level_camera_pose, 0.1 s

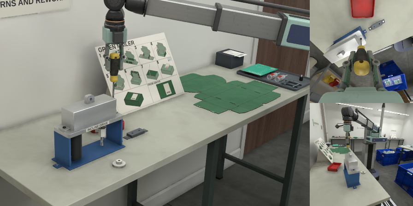R -114 503 1561, 0 100 0, 93 0 36, 31. Camera 1581, 2 38 93, 100 -5 0
R471626640500600500593500536031

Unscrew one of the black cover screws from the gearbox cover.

R472626640500600500595500470027
